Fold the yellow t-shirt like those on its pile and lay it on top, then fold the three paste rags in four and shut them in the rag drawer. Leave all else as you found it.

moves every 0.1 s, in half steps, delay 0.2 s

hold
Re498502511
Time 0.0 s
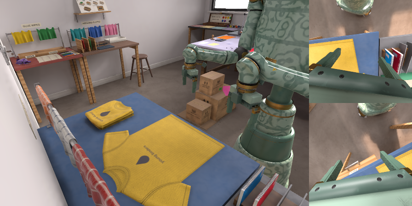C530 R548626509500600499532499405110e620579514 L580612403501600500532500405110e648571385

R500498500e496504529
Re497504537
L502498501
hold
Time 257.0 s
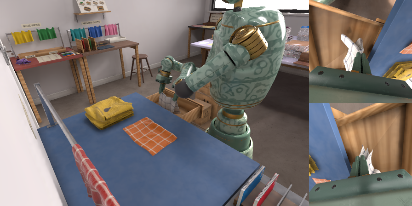C530 R505650540475596485574529561002e586622557 L527650513462592491430466437002e531596447

R474504478495500506500 L476504482495498509500
R477504480496500507500 L480506483492500509500
R480504483496500507500 L480508483492500509500
R482508484495500506500 L482510484494498510500
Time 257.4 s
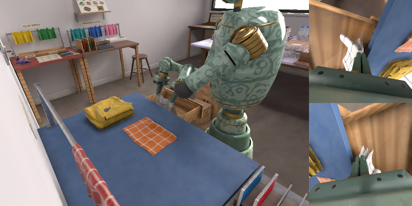C530 R499651535471594482572534560002e583621551 L521651509457589487433458438002e531596446

R485512484495502506500 L483514486495498512500
R486520488498502506500 L488520489496500510500
R489526491498500506500e503502497 L489524491496500510500
R495528496e505504507 L495528496
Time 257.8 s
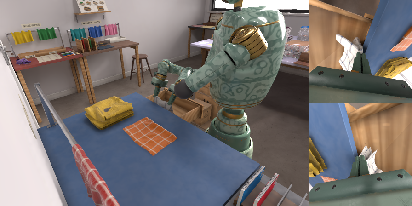C530 R495654532467592479571539558002e583620547 L517655505449584482438450440002e531597445

R502528501e508504509 L500530500500498503500
R505526504e509502508 L505526504
R510522506500500500500 L509522505501502498500
R516516512 L515516510503502497500
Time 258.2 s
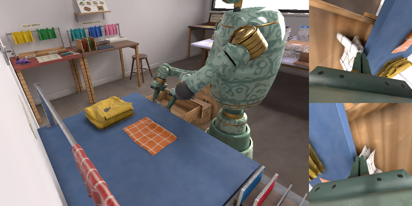C530 R494660531465591478571541558002e584621548 L516660505447583481440447440002e533598447

R521510516501500498500e518506497 L522510517504500495500
R524510518e521506497 L525510519504500495500
R527510521501500498500 L525510519503502497500
R525510519503500497500 L525510519502502494500
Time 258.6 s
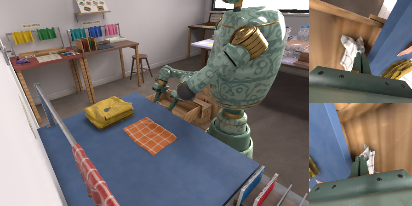C530 R498663534466592478571540558002e589622548 L520664508449584483438450439002e535600449

R524514518504500495500 L524512518505500491500
R521514518504500495500 L522514517505500488500
R522514517502500494500e513502498 L522516517504502490500
R522516517502500494500 L521516518504502490500
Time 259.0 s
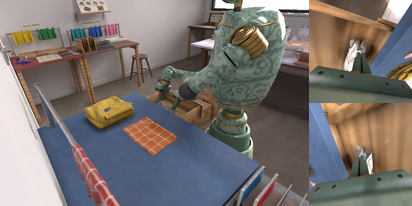C530 R503666538468593480572537559002e593623551 L525667512453587485436455438002e537601451

R519514514504500495500 L518514516504502490500
R513510509 L512508508
R504502501501500498500 L506500502503500497500
R500498500 L502498501501500498500
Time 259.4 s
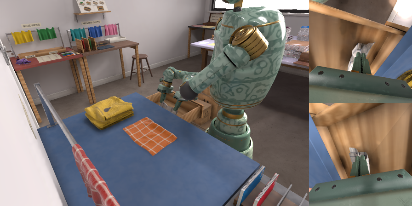C530 R507669542472594482573533560002e595624550 L530670516460591488432462438002e538602453

hold
hold
hold
R509506508503500497500 L510506506502500494500
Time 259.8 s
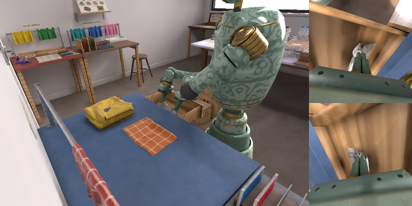C530 R508669542472594483573532560002e595623551 L530670516461591488431462438002e538602453

R518512516505500494500 L519512514505502488500
R522514517507500492500 L522512517506502487500
R522512517508500491500e507500498 L522512517506502487500
R522514517508500491500e505500488 L522514517506502487500
